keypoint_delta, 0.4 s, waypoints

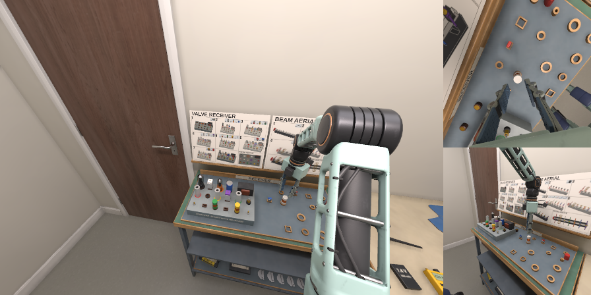R 329 595 511, -1 100 -1, 57 0 -82, 41. Base. Camera 714, 0 55 84, 100 0 0

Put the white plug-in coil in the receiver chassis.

R507543500502501503502501502 B500500500
